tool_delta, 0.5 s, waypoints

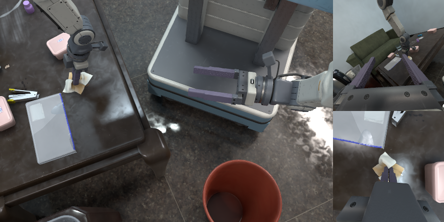R -306 966 535, -29 95 -13, -43 0 90, 2. L 74 671 371, -98 7 19, 20 40 90, 80. Camera 1380, 0 92 40, 100 -1 0

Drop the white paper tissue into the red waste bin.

R475496494500500500498 L500500500
